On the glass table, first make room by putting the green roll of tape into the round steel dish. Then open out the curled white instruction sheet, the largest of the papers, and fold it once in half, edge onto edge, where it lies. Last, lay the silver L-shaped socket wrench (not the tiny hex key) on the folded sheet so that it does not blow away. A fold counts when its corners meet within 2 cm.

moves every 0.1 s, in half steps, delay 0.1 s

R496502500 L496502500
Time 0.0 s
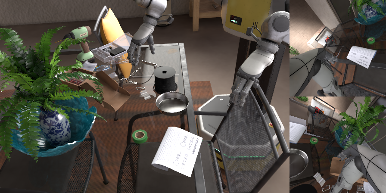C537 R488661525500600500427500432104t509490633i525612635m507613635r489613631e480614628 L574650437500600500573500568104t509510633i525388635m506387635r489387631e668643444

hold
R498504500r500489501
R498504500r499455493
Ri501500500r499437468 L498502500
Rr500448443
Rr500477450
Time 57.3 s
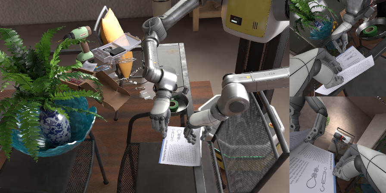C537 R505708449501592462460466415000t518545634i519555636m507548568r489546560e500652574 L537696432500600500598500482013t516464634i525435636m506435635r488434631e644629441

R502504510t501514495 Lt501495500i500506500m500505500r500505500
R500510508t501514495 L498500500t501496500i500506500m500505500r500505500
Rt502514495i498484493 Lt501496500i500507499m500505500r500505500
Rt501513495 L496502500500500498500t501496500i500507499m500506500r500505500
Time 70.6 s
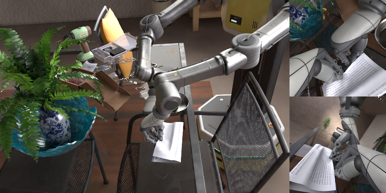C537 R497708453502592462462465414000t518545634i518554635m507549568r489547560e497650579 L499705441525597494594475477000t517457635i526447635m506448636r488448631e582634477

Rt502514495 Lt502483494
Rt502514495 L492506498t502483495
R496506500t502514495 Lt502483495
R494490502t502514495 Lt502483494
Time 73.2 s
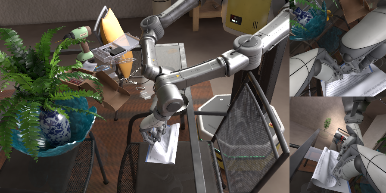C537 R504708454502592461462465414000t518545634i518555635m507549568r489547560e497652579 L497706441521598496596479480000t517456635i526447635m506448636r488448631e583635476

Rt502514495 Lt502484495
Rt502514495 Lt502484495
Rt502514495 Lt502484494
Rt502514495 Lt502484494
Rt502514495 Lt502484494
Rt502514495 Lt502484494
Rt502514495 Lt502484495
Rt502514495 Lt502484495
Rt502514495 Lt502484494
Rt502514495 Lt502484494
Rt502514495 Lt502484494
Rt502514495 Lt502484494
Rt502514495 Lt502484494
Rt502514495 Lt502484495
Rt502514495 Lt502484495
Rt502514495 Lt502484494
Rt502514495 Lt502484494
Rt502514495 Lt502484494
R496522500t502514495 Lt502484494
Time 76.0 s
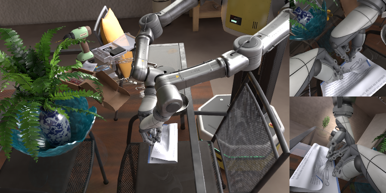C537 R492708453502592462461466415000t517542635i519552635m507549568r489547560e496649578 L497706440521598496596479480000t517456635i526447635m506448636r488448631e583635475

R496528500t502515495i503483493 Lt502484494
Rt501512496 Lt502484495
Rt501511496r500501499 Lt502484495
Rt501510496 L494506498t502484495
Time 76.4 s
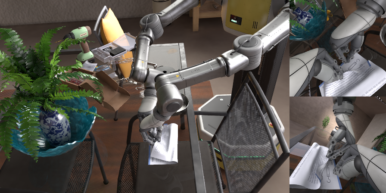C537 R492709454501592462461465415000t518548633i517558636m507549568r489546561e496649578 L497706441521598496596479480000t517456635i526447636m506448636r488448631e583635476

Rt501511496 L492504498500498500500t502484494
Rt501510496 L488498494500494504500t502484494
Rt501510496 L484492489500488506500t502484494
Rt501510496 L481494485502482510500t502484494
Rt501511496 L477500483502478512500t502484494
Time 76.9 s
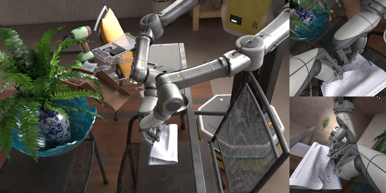C537 R492709453501592462461465415000t518548633i518558636m507549568r489547560e496649578 L496704440519598497597481484000t517456635i526447635m506448636r488448631e585635474

Rt501511496 L479512485502480512500t502484494
Rt501511496 L482518489502486510500t502484494
Rt501510496 L488514492500492504500t502484494
Rt501510496 Lt502484494
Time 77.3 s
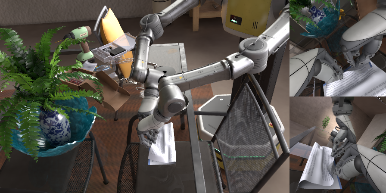C537 R492709454501592462461465415000t518548633i518558636m507549568r489547560e496649578 L492705438511599500599489497000t517456635i526447635m506448635r488448631e587636471

Rt501511496 L494506498500500500500t502484494
Rt501511497 L494506498t502484494
Rt501510497 Lt502484494
Rt501510496 Lt502483494
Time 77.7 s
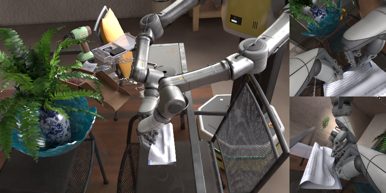C537 R492709454501592462461465415000t518548633i518558636m507549568r489547560e496649578 L492705437510599500599490498000t517457635i526447635m506448635r488448631e587636472

Rt501510496 Lt502483494
Rt501510496 Lt502483494
Rt501510496 Lt502483494
Rt501510496 L494510498t502483494
Rt501510496 L496518498t502483494
Rt501510496 L496524498t502483494
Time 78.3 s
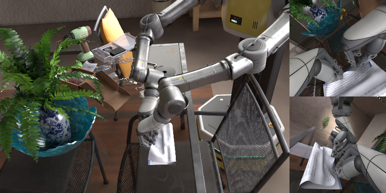C537 R492709454501592462461465415000t518549633i518558636m507549568r489547560e496649578 L492706437510599500599490498000t517457635i526447635m506448635r488448631e587637472

Rt501510496 L496526498t502483494
Rt501510496 L494522498t502483494
Rt501510497 Lt502483494
R492518500t501510497 Lt502483494
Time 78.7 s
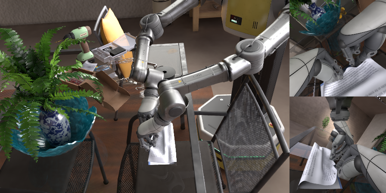C537 R492709454501592462461465415000t518549633i518558636m507549568r489547560e496649578 L492709437510599500599490498000t517457635i526447635m506448635r488448631e585639474

R486508497t501510497 Lt502483494
R474498499502502498500t501511496 Lt502483494
R462488504500502498500t501511496 L496510498t502483495
R474468509498504498500t501513495 Lt502483495
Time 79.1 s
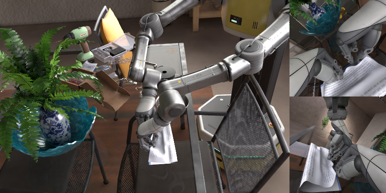C537 R489708453502593462460466415000t518546634i518557636m507549568r489547560e496648578 L491709437510599500599490498000t517457635i526448635m506448635r488448631e585638474

R506448510498506498500t501513495i503482493 Lt502483495
R544454506500506498500t501513495 Lt502483494
R566478503t501514495 Lt502484494
R568498499t500505498i500495498 Lt502484494
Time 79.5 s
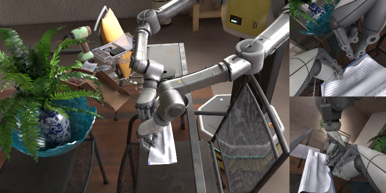C537 R493699455501592461456466417000t518545635i519556636m507549568r489547560e493644581 L491709437510599500599490498000t517456635i526447635m506448636r488448632e585638474

R552504498500500500500t501503499i500497499m500499503r500498503 Lt502484494
R530504499m500499505r500498505 Lt502484494
Rt501504498i501495498 Lt502484494
Lt502484495
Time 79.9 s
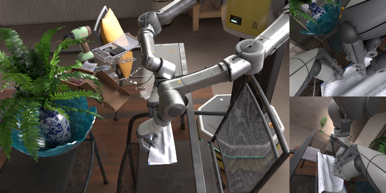C537 R503699455501592461456466417000t518545634i518557636m507548572r489545564e494647581 L491709437510600500599490498000t517456635i526447635m506448635r488448632e585638474

R498504500m500500501 Lt502483495
Lt502483495
R496514502t501503499 Lt502484494
R490532504i501496499 Lt502484494
R482544507 Lt502484494
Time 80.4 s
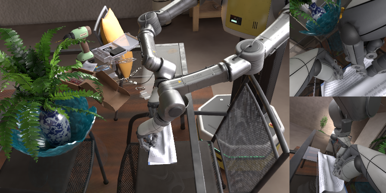C537 R503699455501592461456466417000t518544634i518557636m507548573r489545565e494647581 L491709437510600500599490498000t517456635i526447635m506448636r488448632e585638474

R470542509 Lt502484494
R458530508 Lt502484494
R452516506 Lt502484494
R458512506i501492497 Lt502483495
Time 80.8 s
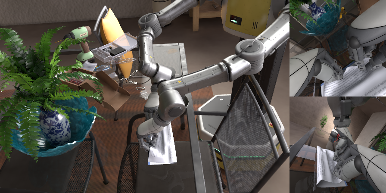C537 R497707457501592462456466417000t518544634i518557636m507548573r489545565e494650582 L491709437510600500599490498000t517456635i526447635m506448635r488448632e585638474

R470518505t502508497i502487495 Lt502483495
R482520501t503513496i503483494m500500498r500500499 Lt502483494
R492514500i502484494m500500497r500501497 Lt502484494
Ri500483493m500500497 Lt502484494
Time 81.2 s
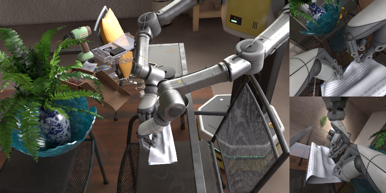C537 R491709458501592461457466417000t518545633i521556636m507548573r489545565e494648582 L491709437510600500599490498000t517456635i526447635m506447636r488448632e585638474

Rt502512496m500501497r500501497 Lt502484494
Lt502484494
R496512500t501513496i496484493m500501498 L496508500t502486495i497507497m500503498r500499500
R496516500t501512496 L496500500t500495497i499499499m500496499r500493500
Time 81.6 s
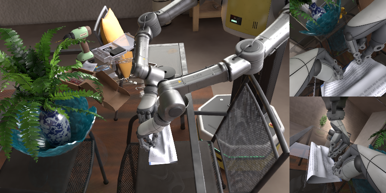C537 R491709458501592461456466417000t518547634i526554636m507549569r489546561e494648582 L491709437510600500600490499000t517456635i526447635m506448636r488448632e585638474

Rt501512496 L496496500t499505499i500489501m500488500r501491500
R498516500t501512496 L496496498t498510499i500487500m500487500r500488500
Rt501511496 L494490498t498511500i499488499m500489500r500490500e511486484
Rt501511496i499481492 L490476498t499507500i499495499m500495500r500494500e507478486
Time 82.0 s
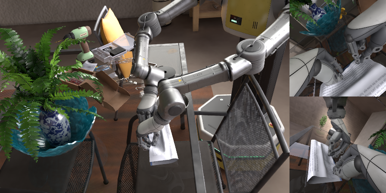C537 R491709458501592461456465417000t518548634i522557636m507549568r489546561e494649582 L491708437510599500599490498006t517460634i526438636m507438635r489439631e586638473

Rt501511496 L492456496t500502500i499499500m500499500e519470477
Rt501511496 L504438492500498500500e536460453
Rt500510496i493484493 L531446481500496498500
Rt500509497 L565472471500494496500
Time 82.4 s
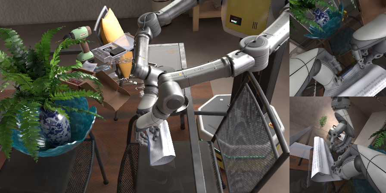C537 R491709458501592461456466417000t519550633i529554636m507549568r489546561e494649582 L491698437510599499599490499017t516466634i525433635m507433635r489433631e589632469

Rt501509497 L584496463502492496500
Rt500510496i503480492 L586502461502492496500
Rt501510496 L571506469502494496500e578488451
Rt501510496 L551504478502496496500
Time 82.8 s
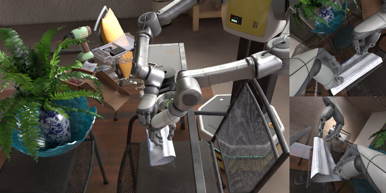C537 R491709458501592461457465417000t518549633i517559636m507549568r489546561e494648582 L507694430512599500599488504016t516466634i524433635m507433635r489433631e608627454

Rt500510496 L529502487
Rt501510496
Rt501510496
Rt501510496 L496506500
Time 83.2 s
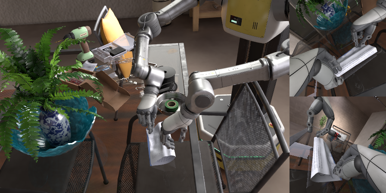C537 R491709458501592461456465417000t518549633i518559636m507549568r489546561e494649583 L515694427513599501599487506016t516466634i524433635m507433635r489433631e615626450

Rt501510496
Rt501510496
Rt501510497 L498504500
Rt501510497 L500502502
Rt501510497
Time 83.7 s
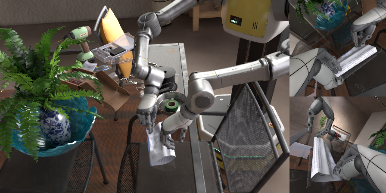C537 R491709458501592461456465417000t518549633i518558636m507549568r489546561e494649583 L515694427514599501599486506016t516466634i524433635m507433635r489433631e615626450

Rt501510496
Rt501510496
Rt501510496
Rt501510496 L496504504
Rt501510496 L491504522
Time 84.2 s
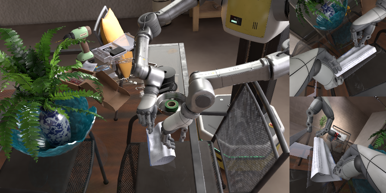C537 R491709458501592461456465417000t518549633i518559636m507549568r489546561e494649583 L516694427514599501599486506016t516466634i524433635m507433635r489433631e615626449

Rt501510496 L488506544
Rt501510496 L483506569
Rt501510496 L478508591
Rt501510496 L476516597500500502500e500500500
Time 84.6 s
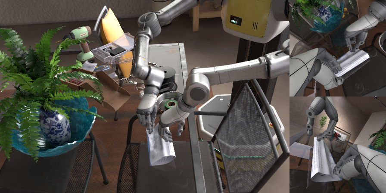C537 R491709458501592461456465417000t518549633i518559636m507549568r489546561e494649583 L513694438513599501599486506016t516466634i524433635m507433635r489433631e616625449

Rt501510497 L480526587
Rt501510497 L494540554
Rt501510496 L507556520
Rt501510496 L516554501
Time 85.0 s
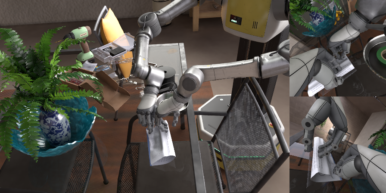C537 R491709458501592461457465417000t518549633i518559637m507549568r489546561e494649582 L511700453513599500599487506016t516466634i524433635m507433635r489433631e614627450

Rt501510496i503479492 L522544501
Rt501510496 L520536501
Rt500510497 L514530499
R498514500t501510497 L506520500
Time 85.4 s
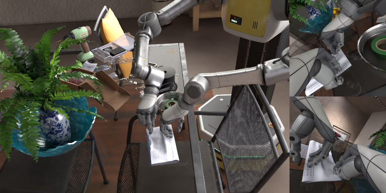C537 R491709458501592461456465417000t518549633i521559637m507549568r489546561e494649582 L516708453512599501599488506016t516466634i524433635m507433635r489433631e618633449

Rt500510497 L502512500
Rt501510496
Rt501509496
Rt501509496
Rt500509497 Li501501500
Rt500510497
Rt501510497 L500506498i501501501
Rt501510496 L500490498
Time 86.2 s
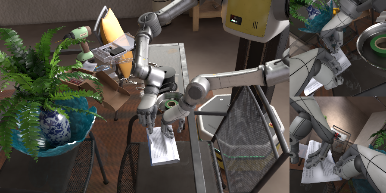C537 R491709458501592461457465417000t518549633i521559637m507549568r489546561e494649582 L516708454512599501599488506016t516466634i525433635m507433635r489433631e619634449

Rt501510496 L498470492
Rt501510496 L497456474
Rt501510496 L496456450i499500499e510464490
Rt501510496 L497474422e506474494
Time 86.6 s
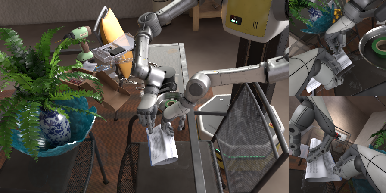C537 R491709458501592461456465417000t518549633i521559637m507549568r489546561e494649582 L517703451512599501599488506016t516466634i526434636m507433635r489433631e620630448

Rt500509496 L498492404e504490500
Rt500509497 L500504400i500499500
Rt501510496 L503520416
Rt501510496 L504540452
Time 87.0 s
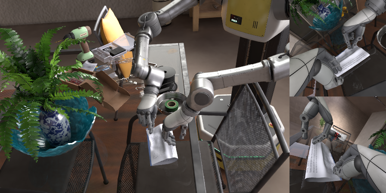C537 R491709458501592461457465417000t518549633i521558637m507549568r489546561e494648582 L517699433513599501599487506016t516466634i525434635m507433635r489433631e618627448

Rt501510496 L505554484
Rt501510497 L506552498
Rt501510497 L506538500
Rt501510497 L502522500
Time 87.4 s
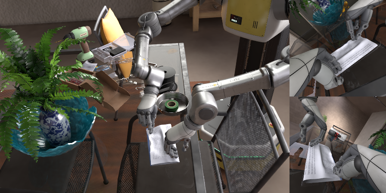C537 R491709458501592461457465417000t518549633i521558637m507549568r489546561e494648582 L519708427513599501599487506016t516466634i525433635m507433635r489433631e617633450

Rt501510496
Rt501510496 Lm500499501
Rt501510496 Li500499501
R498510500t501510496 L500508500
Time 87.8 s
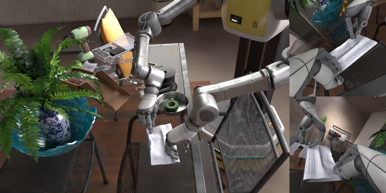C537 R491709458501592461457465417000t518549633i521559637m507549568r489546561e494648582 L519709427512599501599488506016t516466634i525434635m507434635r489433631e617634450

R498492500t501510496 L500488500
R494470498504500500500t501510496e494482494 L506464500
R488444496514502503500t501511496 L520440507e543454478
R482432497524504505500t501512496 L541430514e561446470
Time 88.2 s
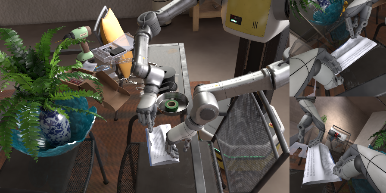C537 R491706458501593462456466417000t518547634i521557636m507549568r489546561e493647583 L519705426512599501599488506017t516466634i525433636m507433636r489433631e619632448

R476430493530506507500t501512496 L567434519e587450467
R476444493530504507500t501512496 L587448522e607456470
R480456493524504505500t501509497i499489496 L589450522e609454478
R486472497516502503500t501508497i499490496m500500501 L583456521
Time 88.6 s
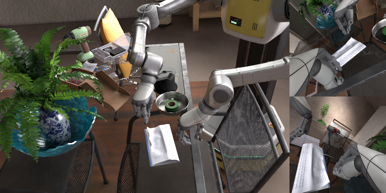C537 R486692457496598481455481413000t518547634i521557636m507549568r489546561e493633576 L533692430512599500599488506017t516466634i525433636m507433636r489433631e635621442

Rt500501499i498496498m500499502r500500501 L563470519
R494500500m500499505r500499504 L540482512
Rt500502498i500494498r500498504 L516492505
hold
